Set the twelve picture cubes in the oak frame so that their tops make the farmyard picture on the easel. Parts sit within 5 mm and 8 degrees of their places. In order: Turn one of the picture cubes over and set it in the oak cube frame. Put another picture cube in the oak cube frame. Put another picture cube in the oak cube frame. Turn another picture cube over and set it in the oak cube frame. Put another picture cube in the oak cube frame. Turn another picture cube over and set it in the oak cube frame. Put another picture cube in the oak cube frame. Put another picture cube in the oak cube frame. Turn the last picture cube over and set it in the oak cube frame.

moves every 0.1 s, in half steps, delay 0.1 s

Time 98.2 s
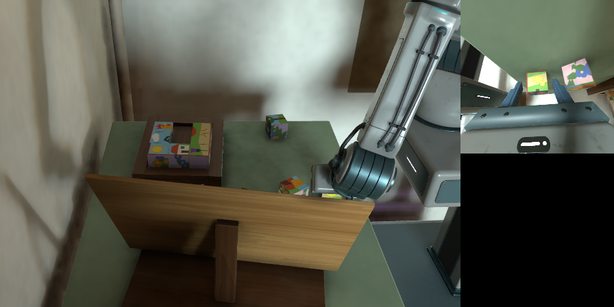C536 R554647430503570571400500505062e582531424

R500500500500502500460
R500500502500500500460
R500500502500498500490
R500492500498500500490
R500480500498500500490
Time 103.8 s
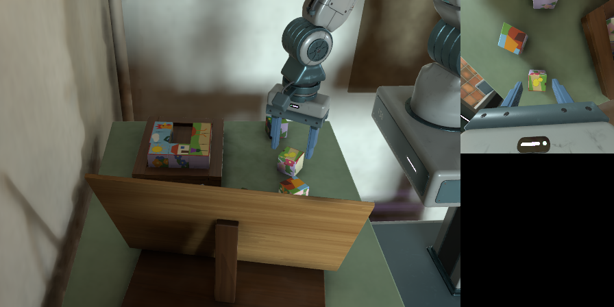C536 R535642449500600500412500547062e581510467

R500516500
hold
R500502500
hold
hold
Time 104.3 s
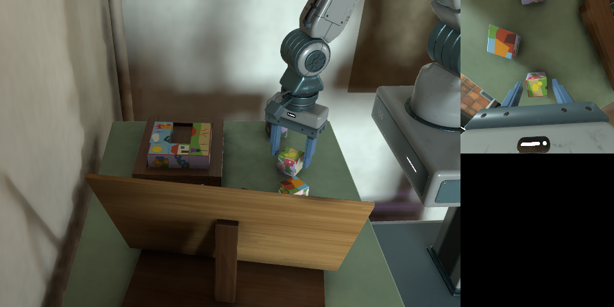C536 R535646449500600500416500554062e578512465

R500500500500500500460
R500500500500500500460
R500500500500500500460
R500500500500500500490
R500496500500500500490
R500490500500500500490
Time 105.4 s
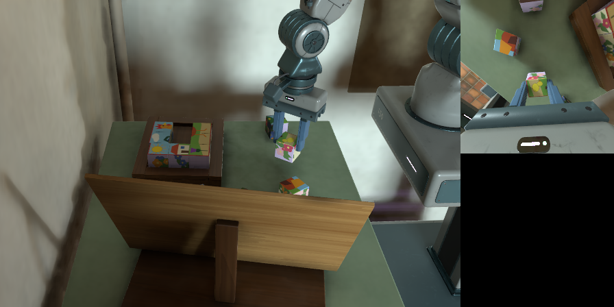C536 R533636451500600500414500551039e585508469

R398474556500466498500e455518519
R388492561502462498500
R384498562502462500500
R392498561500464502500
R409500551500468502500
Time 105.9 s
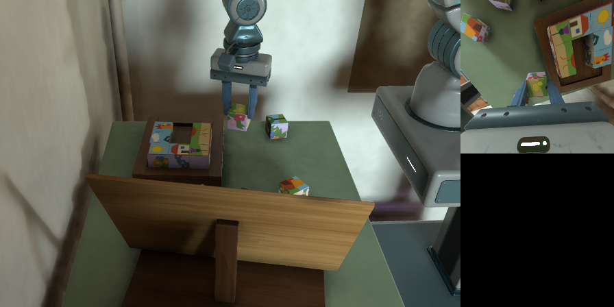C536 R505629465501600500402501522039e572514475

R431500538502476502500
R457500523502486502500
R480500512500494502500
R494500503500498500500
hold
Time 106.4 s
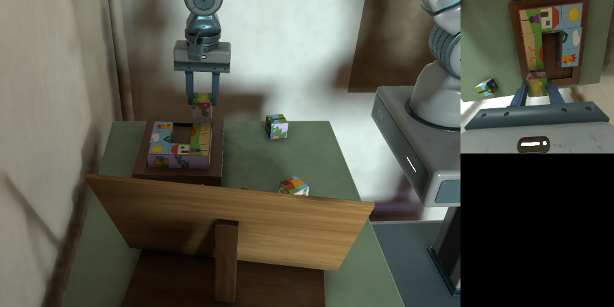C536 R489629474500600500400500503039e562521481

R500500500500500500500
hold
R502502500
R500506500498500498500
R498512500496500498500
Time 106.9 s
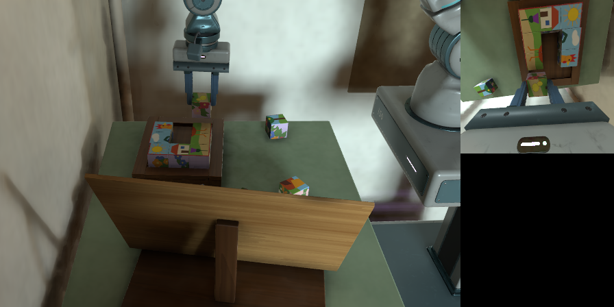C536 R489629474500600500400500502039e562521481

R498518502
R500522500
R502526496
R501526494
R501520494
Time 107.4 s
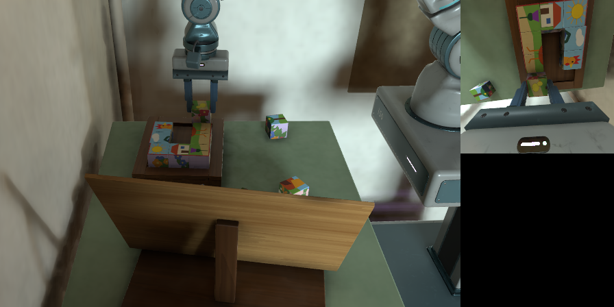C536 R489635474501600498400501502039e559523481

R500518496
R500520498
R502520498
R506512499
R506506499
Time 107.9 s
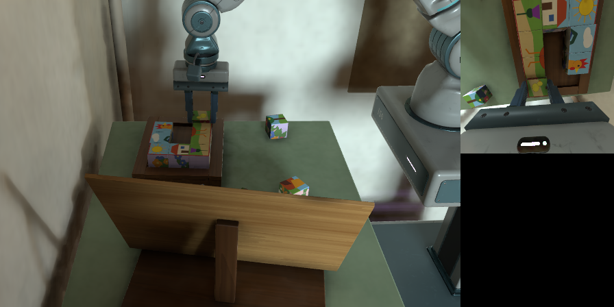C536 R489640473501600499400501503039e557526481

R504504498
R502504498
hold
R502502498
hold
hold
R500500500500500500500
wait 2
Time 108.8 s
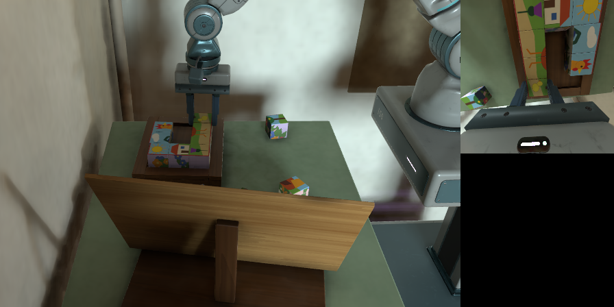C536 R490641473501600499400501502039e557526481

hold
R500500500500500500523
hold
hold
hold
R500496500
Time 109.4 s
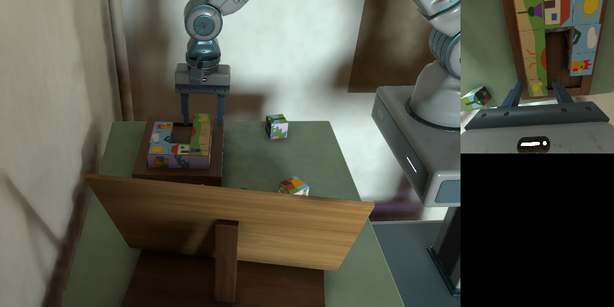C536 R490641473501600499400501502062e557526481

R502486498498498498500
R505476491496496498500
R511468473492488499500
R520468448486474500500
R533480415474456497500
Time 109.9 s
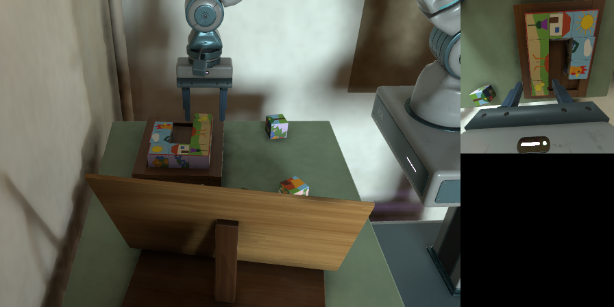C536 R491636469502600494400501495062e559523482

R542494388467442492500
R546502373463434487500
R549502365464430483500
R549502365464430478500
R546502371469434474500
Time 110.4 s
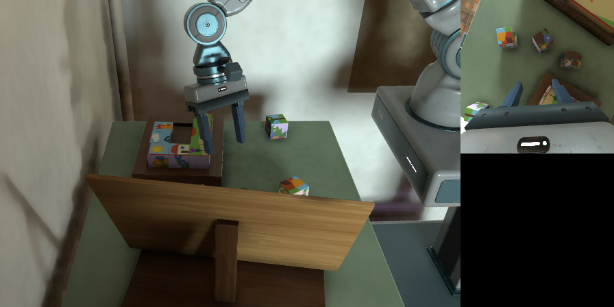C536 R503634437523593470419501441062e556526486

R539506392477446477500
R530510419484460482500
R518514454490476487500
R506516481495490493500
R503510494
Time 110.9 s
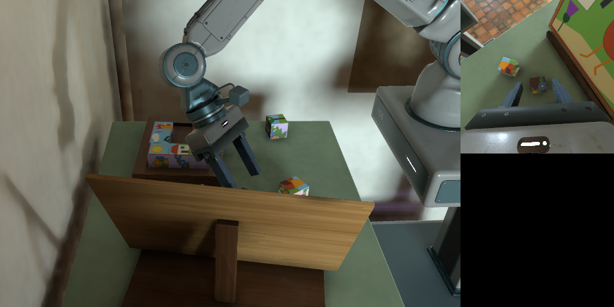C536 R511636415550581470448500414062e543542479

hold
R500500500
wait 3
R500504502
R502510502
R502522502
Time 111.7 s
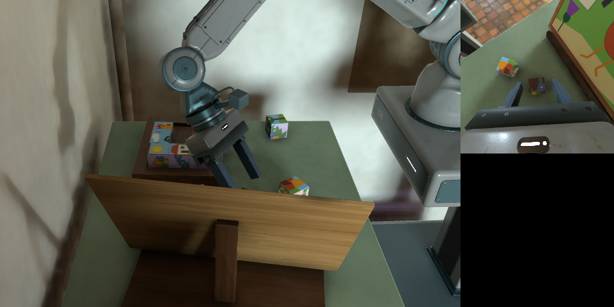C536 R511637415550581470448500414062e542544479

R500532500e493514491
R500538500
R500536500
R500526500
R500514500
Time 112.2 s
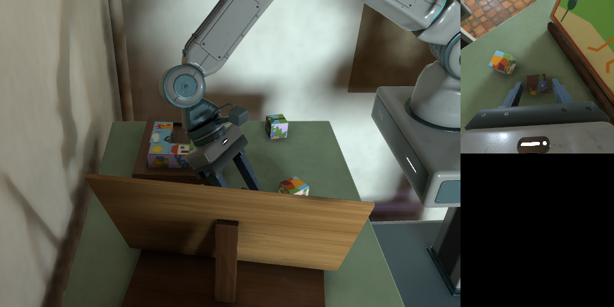C536 R512646415551581470448500414062e539548477

R500504500
hold
hold
hold
R500500500500500500460
R500500500500500500460
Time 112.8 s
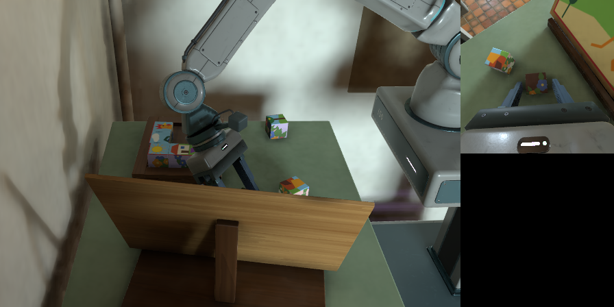C536 R512647415550581470448500414062e539549477

R500500500500500500460
R500500500500500500490
R500492500500500500490
R502482502500500500490
R503472508503504506500
R508466517510508515500
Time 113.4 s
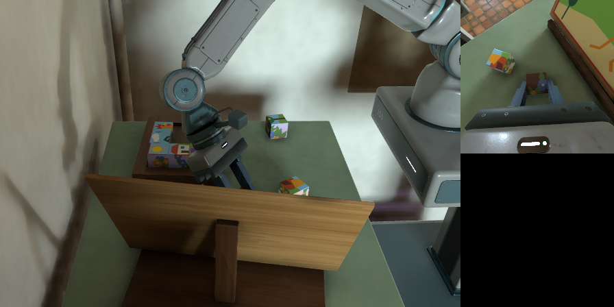C536 R512646415550581470448500414039e539548477

R514472534521512529500
R520486551529516542500
R525494559536518549500
R524498563542520549500
R523498559541520547500
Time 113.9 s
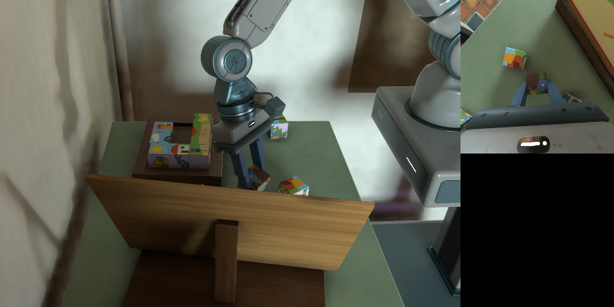C536 R516641426520597484438500422039e557526475

R522496553537518541500
R520496547536516535500
R517500542536516533500
R517500542537516531500
R519500545537516531500
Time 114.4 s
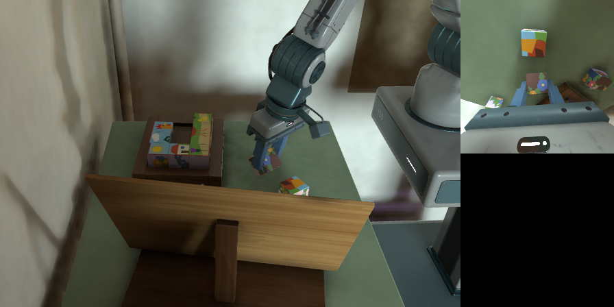C536 R522641440483597519426500433039e578514457

R518500549541516531500e541516412
R520500551544518532500e534530403
R520502549547518530500e524544402
R516508548545516528500
R512516538536514522500
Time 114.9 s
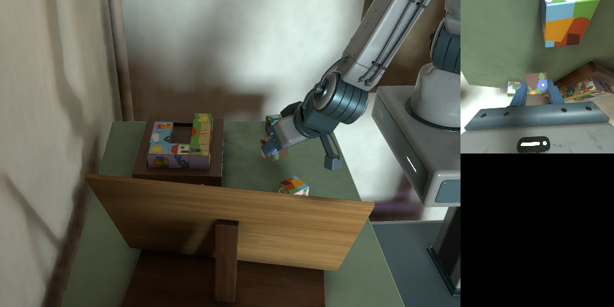C536 R527641453464575556416500446039e588519435

R508524521523508513500
R503526510511504505500
R501520504
R500512502
R500504500
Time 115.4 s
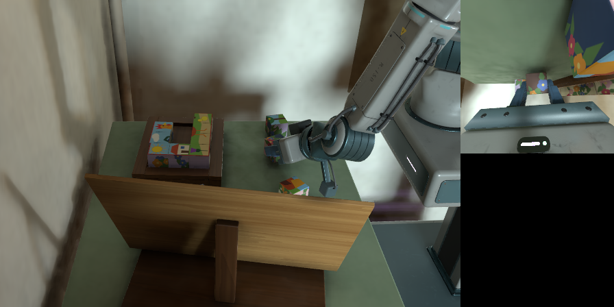C536 R529646459461559571412500452039e588531421

hold
hold
hold
R500500500500500500523
hold
hold
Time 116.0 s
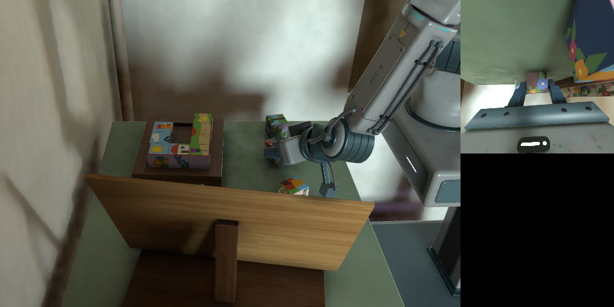C536 R529647459461559571412500452060e587531421

hold
R500500500498500500500
R500500500492500497500
R500500502481500490500
R500500504466500480500
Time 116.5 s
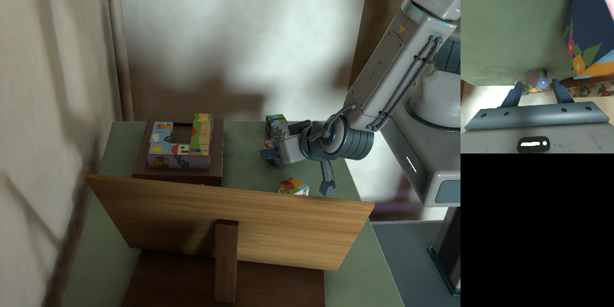C536 R529647459462563568412500452062e587530422

R500500504455500474500
R500500502451500474500
R500500502455500476500
R500498502459500477500
R500498502462498479500
